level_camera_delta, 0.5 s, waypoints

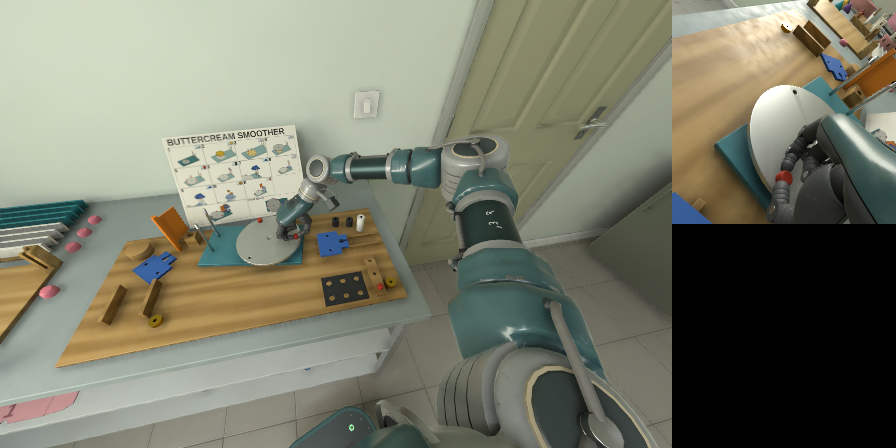R -121 506 431, 0 100 -3, -93 -1 -37, 3, tips 18 33 107, 19 58 108, 7 45 63, -11 43 56, -22 42 51. Base. Head -29 46. Camera 549, 0 72 69, 100 0 0

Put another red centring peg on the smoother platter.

R500500500500500500503t500498500i500502500m500500501r500500500l501499500 B500500500 E501500
